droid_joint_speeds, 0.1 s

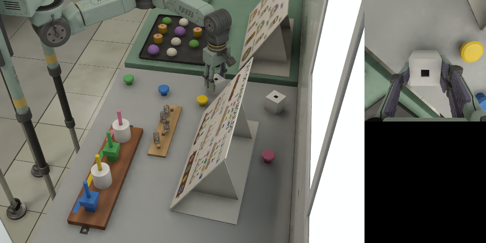R joints -44 96 87 82 85 94 1, 812 24 46, 0 0 -100, -64 -77 0, 49. Torso joints 605. Base. Camera 992 -1255 1081, -17 70 -69, 98 21 -2

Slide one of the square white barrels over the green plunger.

[0.08, 0.16, -0.12, -0.08, -0.13, 0.15, 0.11, 0.64, 0.000, 0.000, 0.000, 0.00]
